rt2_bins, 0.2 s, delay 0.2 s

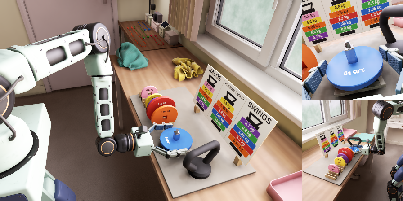R 523 156 806, 98 3 -19, 4 -100 0, 128. Base. Camera 251 -375 1421, 23 77 -59, 96 -28 2

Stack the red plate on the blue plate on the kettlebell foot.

0 128 128 128 128 128 128 1 128 128 128
